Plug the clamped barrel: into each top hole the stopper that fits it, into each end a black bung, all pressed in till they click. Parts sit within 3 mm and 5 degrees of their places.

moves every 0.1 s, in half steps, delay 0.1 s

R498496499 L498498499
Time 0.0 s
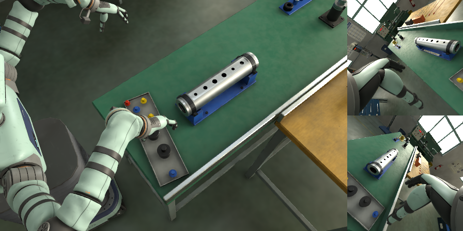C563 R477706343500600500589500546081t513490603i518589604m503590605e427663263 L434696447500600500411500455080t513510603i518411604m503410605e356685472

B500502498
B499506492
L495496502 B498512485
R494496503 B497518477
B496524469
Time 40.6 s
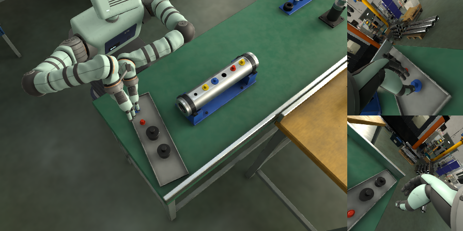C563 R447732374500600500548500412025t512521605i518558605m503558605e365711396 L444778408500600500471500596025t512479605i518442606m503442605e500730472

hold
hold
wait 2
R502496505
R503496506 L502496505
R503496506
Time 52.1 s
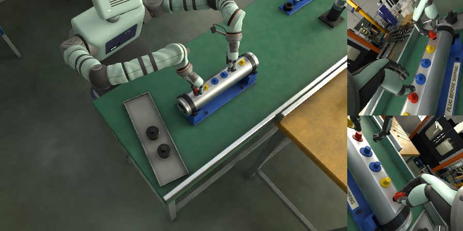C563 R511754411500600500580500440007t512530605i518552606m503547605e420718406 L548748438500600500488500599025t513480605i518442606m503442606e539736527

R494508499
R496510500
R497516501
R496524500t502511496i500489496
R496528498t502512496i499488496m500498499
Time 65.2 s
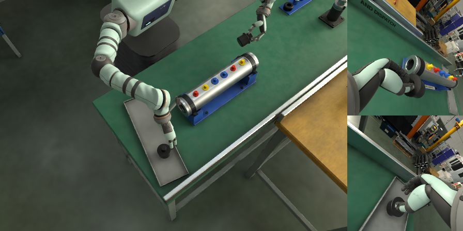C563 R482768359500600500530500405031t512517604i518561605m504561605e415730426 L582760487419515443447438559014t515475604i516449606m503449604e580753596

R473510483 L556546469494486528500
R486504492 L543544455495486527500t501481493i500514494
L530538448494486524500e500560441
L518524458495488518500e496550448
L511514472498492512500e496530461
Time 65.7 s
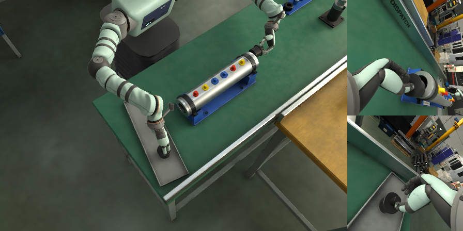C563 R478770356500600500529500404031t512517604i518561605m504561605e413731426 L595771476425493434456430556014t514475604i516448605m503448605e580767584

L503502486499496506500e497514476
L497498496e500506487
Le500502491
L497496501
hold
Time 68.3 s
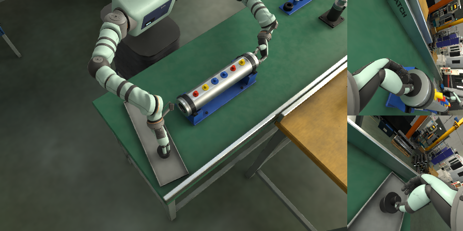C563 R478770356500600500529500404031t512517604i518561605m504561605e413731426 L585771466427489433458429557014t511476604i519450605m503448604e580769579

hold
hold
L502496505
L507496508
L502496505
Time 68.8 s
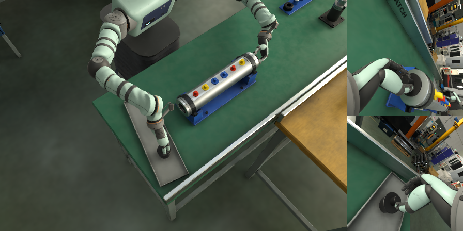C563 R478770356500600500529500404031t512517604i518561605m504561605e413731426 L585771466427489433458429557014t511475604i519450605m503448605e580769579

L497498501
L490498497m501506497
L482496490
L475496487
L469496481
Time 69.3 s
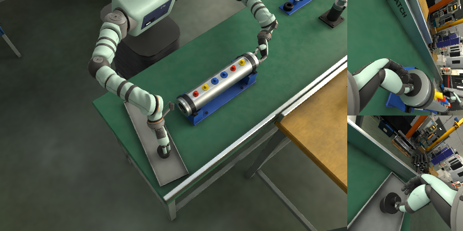C563 R479769356500600500530500404031t512517604i518561605m504561605e413731426 L585771466427489432458429557014t512475604i519450605m504448604e580769579

L466496479
L466494479m500504500
hold
L468494483
L475494487
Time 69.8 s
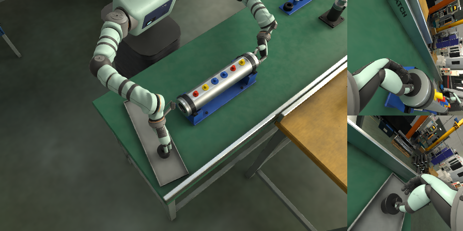C563 R479769357500600499530500404031t512517604i518561605m504561605e413731426 L584772465428489432457429557013t512476604i519451605m504449603e580769578

L483494493
L491494500
L496496503
L497496501
hold
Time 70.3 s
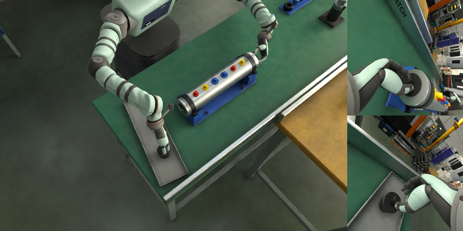C563 R478770356500600500529500404031t512517604i518561605m504561605e412731426 L585771466427489433458429557014t512476604i519450605m504448604e580770578

L494496499
hold
hold
L498496504
L502496505
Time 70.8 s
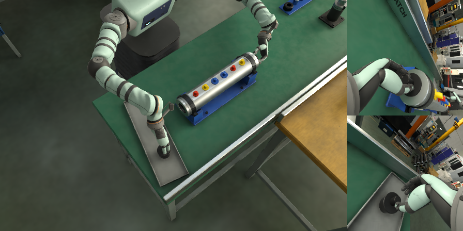C563 R478770356500600500529500404031t512517604i518561605m504561605e413731426 L585771466427489433458429557014t512475604i519450605m503448605e580770579

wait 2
Lm500506497
hold
R500498504 Lt502486496i498510496m500504498
R498508504 L498498504t501495499i499503499m500501500
R495518502t501502500i500498500m500497500 L497498501t500501500i500499500m500499500
R496528503t501504500i500496500m500495500 Lt500501500i501499500m500499500
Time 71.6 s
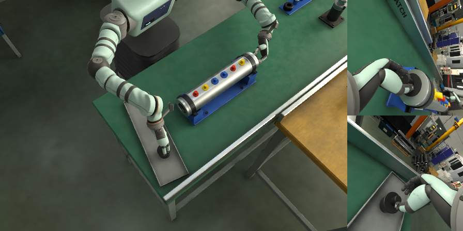C563 R478771356500600500529500404031t512518604i518561605m504561605e412732426 L585771466427489433458429557015t511476604i519449605m503448605e580770579

R498532504i500496500 L500496504t500502500i501499500m500498500
R498526504i500496500m500495500 L509496512t500502500i500498500m500497501
R498514504t500503501i500496500m500495500 L522498519t500505500i500493500m500494501e501496503
Ri500496500m500495500 L531498526t501510500i499487500m500489500
Rt500503500i500496500m500497500 L534496530t501514500i499484500m500485500
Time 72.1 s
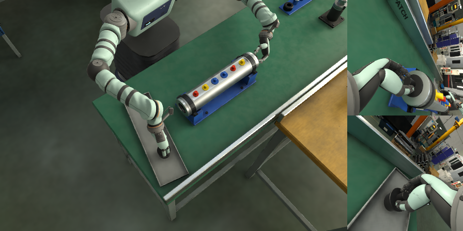C563 R478779356500600500529500404020t513522604i518555605m504554605e411734426 L588771468427489433458429557025t511480604i519443606m503442606e580769580

R499496502t500505500i500496500m500501500 L531496526t501517500i499483500m500483500
R499494502t500501500i500495500 L525496521t501511500
R499484502t500501500i500499500m500499500 L514496512
R498472504503502499500t500508498i499496499m500496499
R497468510511506492500t501515496i499493497m500494498 Lt500501500
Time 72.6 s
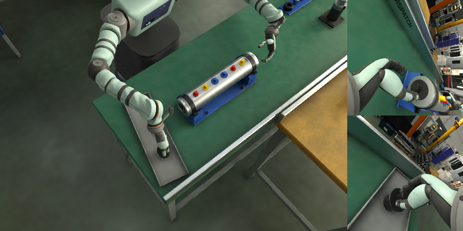C563 R478777356500600500529500404018t513522605i518552606m504553606e412733426 L595771473427489433458429557060t513497605i518424606m503424605e580769582

R496470516520508484500t501513496
R495478522527510480500t501514496i499492497
R495486527528512479500t501515495i499491497m500494498 Li499500500
R495488529528512479500t501517494i499489496
R495490529529510480500t501518493i500488495m501493497
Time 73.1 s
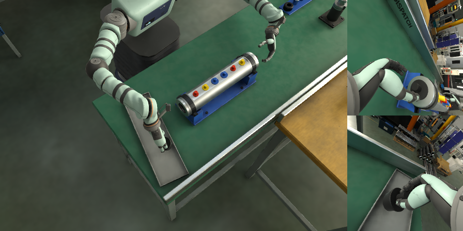C563 R477772362517596521522517404015t513525604i517552605m503552605e409733426 L595771473427489433458429557062t512498605i518424606m503424605e580769582

R495492529529510480500t501518494m501493497
R496494528528512479500
R495496529528512479500i499489496
R495494529530512478500
R497496530530512478500
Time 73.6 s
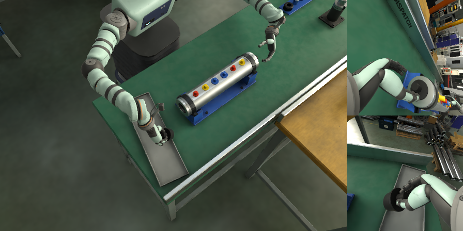C563 R477770370539582542517539409014t513525604i518551605m503552605e404735427 L595771473427489433458429557062t512498605i517424606m503424605e580769582

R497496530528510479500
R497496530528510479500
R499498531530512478500
R499498531530512478500
R499498531528510479500
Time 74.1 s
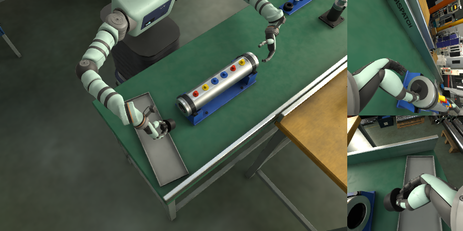C563 R478770378559557557518559422014t513525604i518551605m503552605e397738428 L595771473427489433458429557062t512498605i517424606m503424605e580769582

R499498531528510479500
R501500532529512480500
R503500531529512480500
R503500531529510477500 L498498504
R507502529529510477500
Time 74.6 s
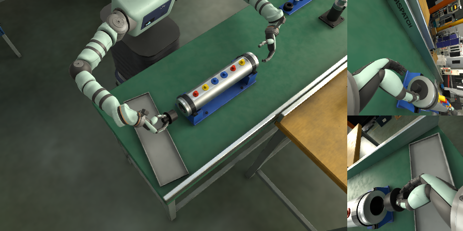C563 R479770387574528561524575438014t513525604i518551605m503552605e389741431 L595771473427489433458429557062t512498605i517424606m503424605e580769582

R512504525528512479500
R516506513528512479500
R516508500524510481500
R511504497516506488500
R504498500
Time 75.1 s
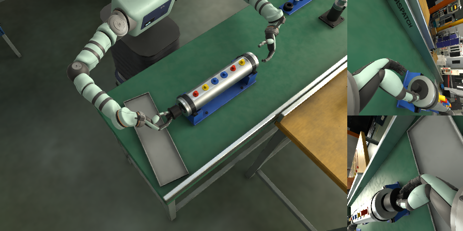C563 R483771389583498556533583454014t512525604i518551605m503552605e388746431 L595771473427489433458429557062t512498605i517424606m503424605e580769582

hold
hold
hold
hold
Rt503518494
hold
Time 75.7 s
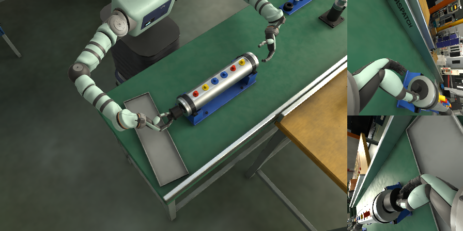C563 R484771389583497556533583455014t512525604i518551605m503552605e388746431 L595771473427489433458429557062t512498605i517424606m503424605e580769582

hold
hold
hold
R503496504498494504500
R505496507497490505500
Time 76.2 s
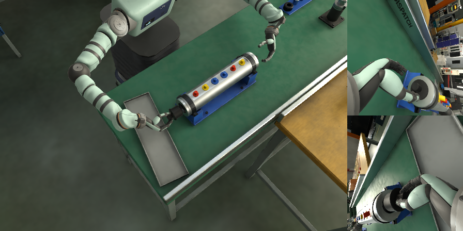C563 R484771390582498558533583455014t513525604i518551605m503552605e389746430 L595771473427489433458429557062t512498605i517424606m503424605e580769582

R509496509 L501496503
R509496512
R511496513498500499500 L498496504
R513496514
R518496517e512498495
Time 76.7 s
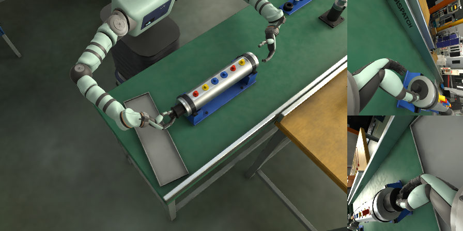C563 R487771392580500560533583455014t513525604i518551605m503552605e390746430 L595771474427489433458429557062t512498605i517424606m503424605e580769582

R523494520
R526494523
R528496524
R526496523500500500500
R522496519
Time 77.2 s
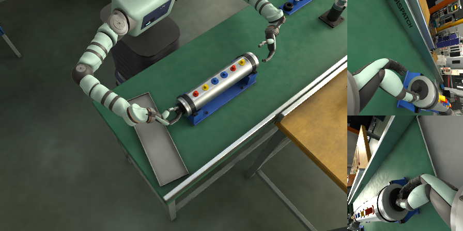C563 R493771397580500559533583455014t513525604i518551605m503552604e392745429 L595771473427489433458429557062t512498605i517424606m503424605e580769582

R519494519
R519494519m500495499
R515494515
R506494510
R496494503
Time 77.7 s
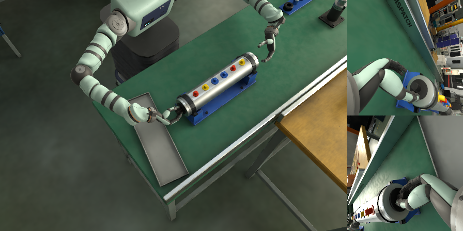C563 R493771397580500559533583455014t513525604i518551605m503552604e392745429 L595771473427490433458429557062t512498605i517424606m503424605e580769582

R490494497
R492496498
R494496499t501518494m501493498
hold
hold
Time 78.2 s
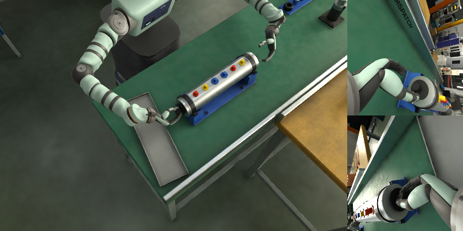C563 R492771396580500560533583455014t513525604i518551605m503552605e392745429 L595771474427489432458429557062t512498605i517424606m503424605e580769582

hold
hold
R492496498
R485496494
R494496499
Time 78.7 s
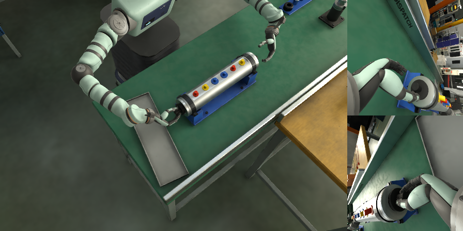C563 R491771395580500560533583455014t513525604i518551605m504552605e391745429 L595771474427489433458429557062t512498605i517424606m503424605e580769582

R505496507
R513496514
R518494517
R520494518
R522496519t503518494m500493497
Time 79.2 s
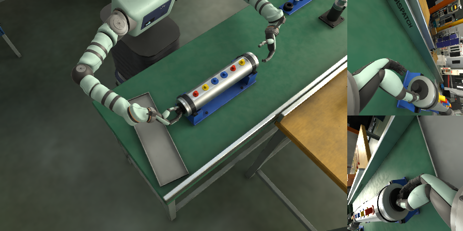C563 R493771397580500559533583455014t512525604i518551605m504552605e392746429 L595771473427490433458429557062t512498605i517424606m503424605e580769582

R523496521
R524494522
R524494522
R521494520
R512494516
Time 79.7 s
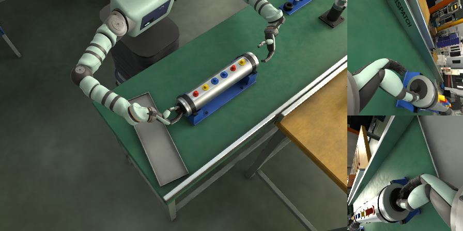C563 R494772397581500559533583455014t513525604i518551605m503552604e392746429 L594771473427490433458429557062t512498605i517424606m503424605e580769582

R502494508
R495494502
R490494497
R492494498
hold
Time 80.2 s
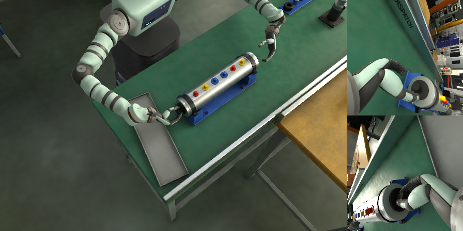C563 R493771397580500560533583455014t513525604i518551605m503552605e392746429 L596772474427489432458429557062t512498605i517424606m503424605e580769582

hold
R498496504t501509498i499494498m500496499
R502496505t500499500i500499500m500499500
Ri500501500m500501500
R497496501t500499500i500501500m500502500
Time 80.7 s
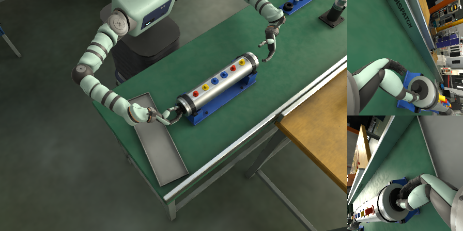C563 R493771397580500560533583455017t513524604i518553605m503553605e391746429 L595771473427489433458429557062t512498605i517424606m503424605e580769582

R485496494t500498500i500502500m500502500
R474496486t500497500i500502500m500503500
R465496476t500492500i500509500m500508500
R460498474t500487500i500515500m500513500
R463498475t500484500i500518500m500516500
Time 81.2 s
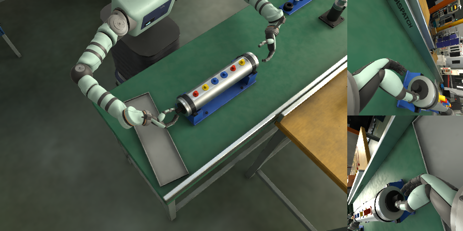C563 R486771391580500560533583455034t513516605i518562606m503562605e390746430 L595771474427489433458429557062t512498605i517424606m503424605e580769582

R469496481t500486500i500514500m501514500e503498499
R482496490
hold
hold
hold
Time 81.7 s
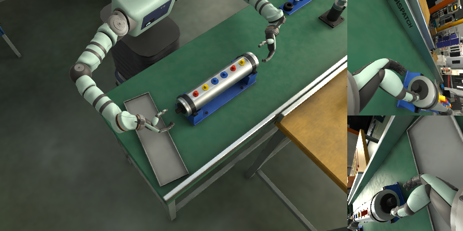C563 R482771388580500560533583455061t513502605i518576606m504576605e389745430 L595771474427489433458429557062t512498605i517424606m503424605e580769582

hold
hold
hold
hold
hold
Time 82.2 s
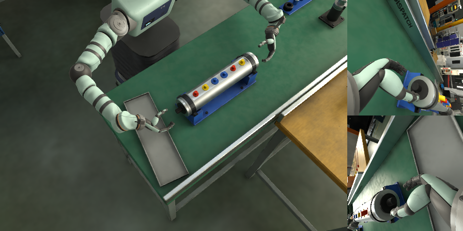C563 R482771388580500560533583455062t512502605i518576606m504576605e390745430 L595771474427489433458429557062t512498605i517424606m503424605e580769582

hold
hold
hold
hold
hold
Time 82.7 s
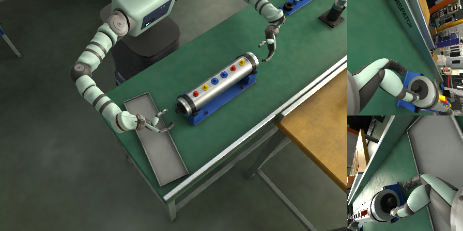C563 R482771388580500560533583455062t512502605i518576606m504576605e390745430 L595771474427489433458429557062t512498605i517424606m503424605e580769582

done
